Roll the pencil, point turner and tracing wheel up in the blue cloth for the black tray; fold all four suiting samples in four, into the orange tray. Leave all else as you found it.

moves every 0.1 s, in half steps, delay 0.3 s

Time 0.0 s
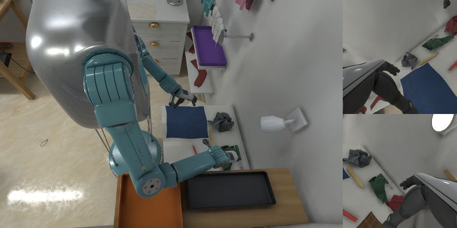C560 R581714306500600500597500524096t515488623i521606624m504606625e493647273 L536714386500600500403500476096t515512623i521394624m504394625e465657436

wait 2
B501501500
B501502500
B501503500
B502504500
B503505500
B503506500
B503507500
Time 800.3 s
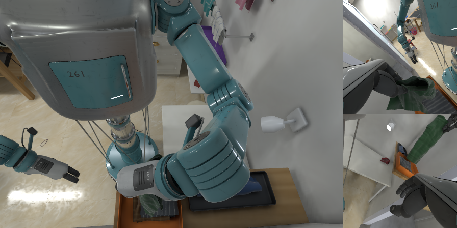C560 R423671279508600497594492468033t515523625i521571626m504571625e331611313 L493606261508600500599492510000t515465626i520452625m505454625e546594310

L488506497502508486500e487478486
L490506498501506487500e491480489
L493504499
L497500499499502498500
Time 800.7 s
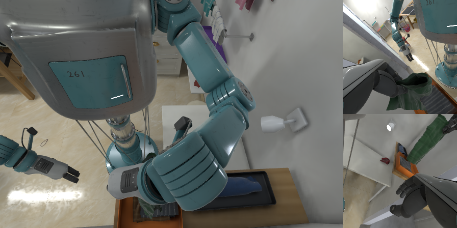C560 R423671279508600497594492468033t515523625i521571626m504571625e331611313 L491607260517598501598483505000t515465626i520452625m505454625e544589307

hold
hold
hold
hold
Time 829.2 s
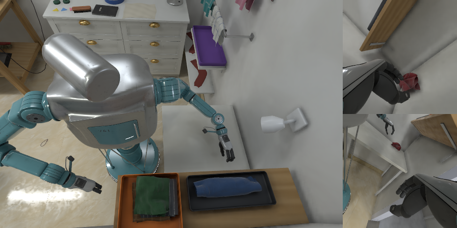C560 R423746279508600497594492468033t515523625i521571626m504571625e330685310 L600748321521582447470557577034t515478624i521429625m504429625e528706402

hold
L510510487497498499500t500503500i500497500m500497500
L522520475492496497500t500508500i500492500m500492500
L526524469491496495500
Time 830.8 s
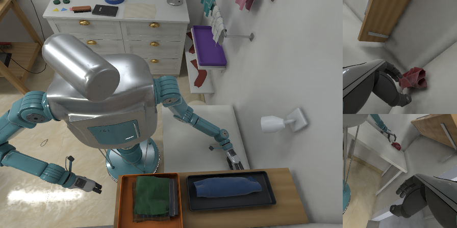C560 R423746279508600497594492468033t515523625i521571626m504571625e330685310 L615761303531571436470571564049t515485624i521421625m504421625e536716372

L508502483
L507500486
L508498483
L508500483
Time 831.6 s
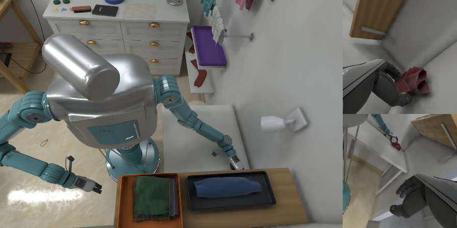C560 R423746279508600497594492468033t515523625i521571626m504571625e330685310 L619762295531571436470571564049t515485624i521421625m504421625e540715364

L503488497
L501492497
hold
hold
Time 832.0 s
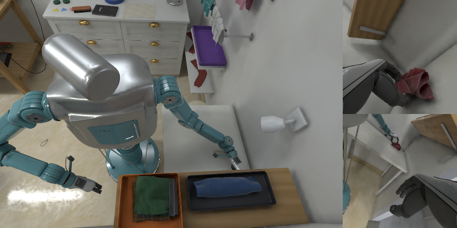C560 R423746279508600497594492468033t515523625i521571626m504571625e330685310 L620760293531571436470571564049t515485624i521421625m504421625e540715365

hold
L500496500e502500510
L500490500
L500488500
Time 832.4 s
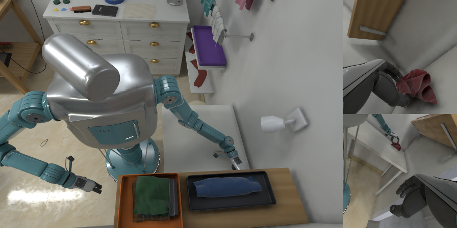C560 R423746279508600497594492468033t515523625i521571626m504571625e330685310 L620759293531571436470571564049t515485624i521421625m504421625e540715365

L501488502
L501488502
L500488500
hold
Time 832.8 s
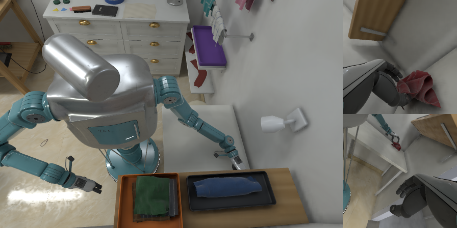C560 R423746279508600497594492468033t515523625i521571626m504571625e329686310 L620757293531571436470571564049t515485624i521421625m504421625e540715367

hold
L500500500
hold
hold
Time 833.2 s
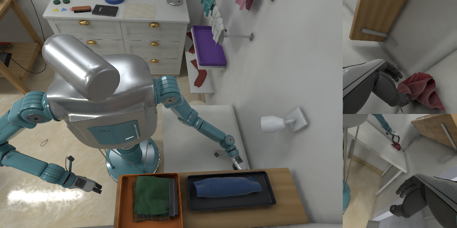C560 R423746279508600497594492468033t515523625i521571626m504571625e329686310 L620756293531571436470571564049t515485624i521421625m504421625e540715368

L501502502t500497500i500502500m500503500
L499504503t500494500i500505500m500505500
L499504503m500505500
L499504503t500496500i500504500m500505500
L500506504t500496500i500504500m500505500
L500506504i500504500m500505500
L500504504t500496500i500504500m500505500
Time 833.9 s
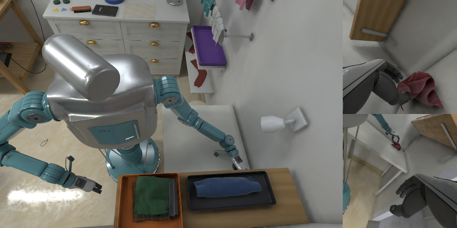C560 R423746279508600497594492468033t515523625i521571626m504571625e329686310 L620756294531571436470571564039t515480624i521426625m504426625e540715368

L499504503t500496500i500504500m500505500
L499506503t500496500i500504500m500505500
L499504503t500496500i500504500m500506500
L499504503t500496500i500504500m500506500
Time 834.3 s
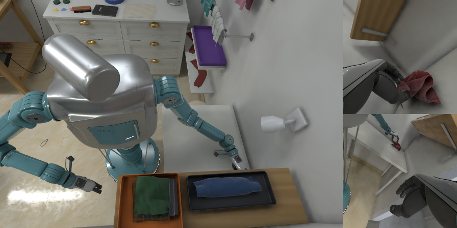C560 R423746279508600497594492468033t515523625i521571626m504571625e329686310 L620757295531571436470571564029t515476624i521431625m504433626e540715368

L500504504t500496500i500504500m500506500
L499504503t500496500i500504500m500506500
L499504503t500496500i500504500m500506500
L499506503t500496500i500504500m500506500
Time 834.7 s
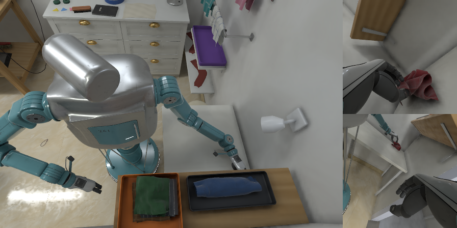C560 R423746279508600497594492468033t515523625i521571626m504571625e329686310 L619758295531571436470571564019t515472624i521436625m504440626e540715368

L500506504t500495500i500504500m500506500
L500504504t500495500i500505500m500506499
L499504503t500495500i500505500m500506499
Lt500495500i500505500m500505500
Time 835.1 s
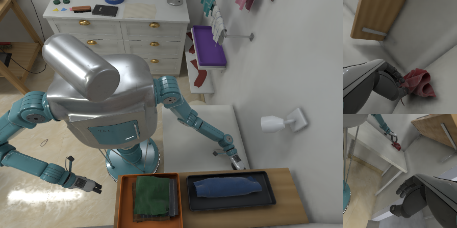C560 R423746279508600497594492468033t515523625i521571626m504571625e329686310 L619759296531571436470571564008t515467624i521440625m504447626e540715367

Lt500495500i500505500
Lt500495500i500505500
Lt499494499i500506499
Lt499493499i500507498
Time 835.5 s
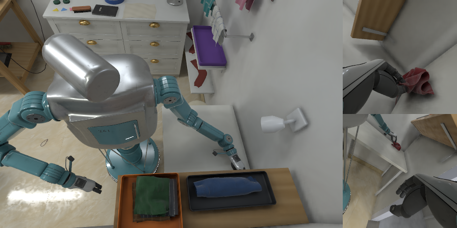C560 R423746279508600497594492468033t515523625i521571626m504571625e329686310 L619760296531571436470571564000t516462625i521446626m504452626e540715367

Lt499494499i500504499
Lt500490497i499506498m501504498
Lt501484494i498511496m501506497
Lt501480491i498514494m501507495
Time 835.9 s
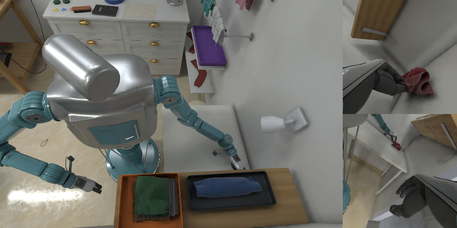C560 R423746279508600497594492468033t515523625i521571626m504571625e329686310 L619760296531571436470571564000t516460626i522448626m504452627e540715367

Lt501480492
hold
hold
hold
hold
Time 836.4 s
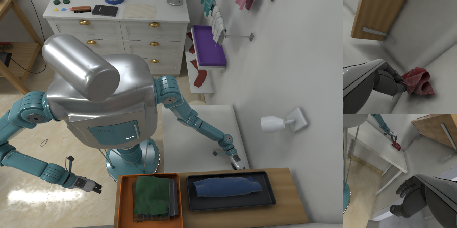C560 R423746279508600497594492468033t515523625i521571626m504571625e329686310 L619760296531571436470571564000t515459625i520448626m504453625e540715367

hold
hold
L492492508503500503500m501506497
L487484515508502503500
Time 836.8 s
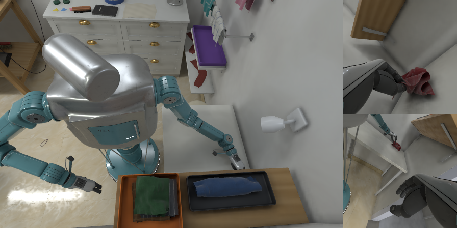C560 R423746279508600497594492468033t515523625i521571626m504571625e329686310 L619760296531571436470571564000t515458625i520448626m504453625e540715367

L482482519511502504500
L484480518509502505500
L483480516509502505500
L486480517509502505500
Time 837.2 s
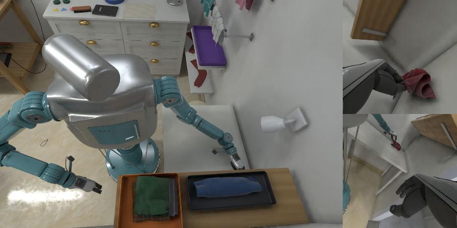C560 R423746279508600497594492468033t515523625i521571626m504571625e329686310 L617757299529574440469567567000t515458625i520447626m505453626e538715374

L484482518509504505500
L484480518511504504500
L477478521513504505500e519458568
L469474529518504505500e529440581
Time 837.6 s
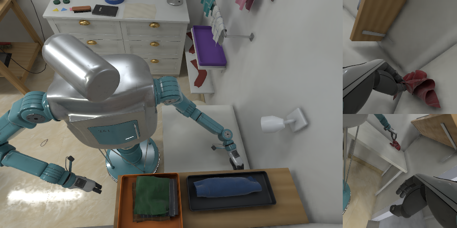C560 R423746279508600497594492468033t515523625i521571626m504571625e329686310 L613754303525579444467561572000t515458625i520447626m505453626e538712384

L464474533519504509500e535426581
L464472531519504509500e542414571
L463472530519506509500e546408559
L461472530519506509500e532420547
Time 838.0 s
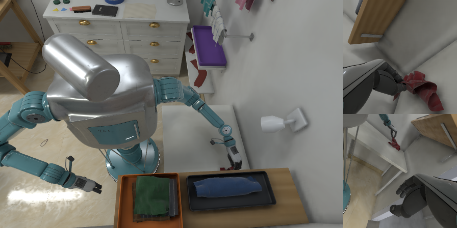C560 R423746279508600497594492468033t515523625i521571626m504571625e329686310 L607749309520586454467550580000t515458624i520447626m505453626e544700400

L463474530519504509500e509448535
L463472530519504509500
L461466526522504510500
L459458520526504510500
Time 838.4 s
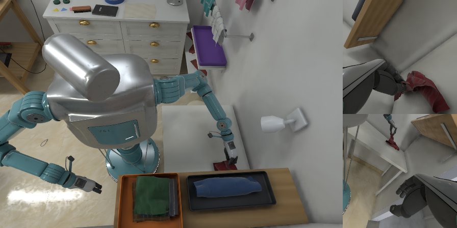C560 R423746279508600497594492468033t515523625i521571626m504571625e330685310 L599743316513593466468536587000t515458624i520447626m505452626e550684410

L458454519528502509500e488496512
L458454519526502510500e481514506
L458454519526502510500e493510499
L457454517528502509500e505502496
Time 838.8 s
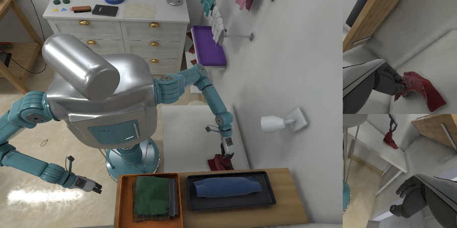C560 R423746279508600497594492468033t515523625i521571626m504571625e330685310 L590735321506598483468518593000t515458624i520447626m505452626e548680415

L457456517528502509500e512500493
L459454516526502510500e518502486
L465450500521496508500e526508475
L471444484514490507500
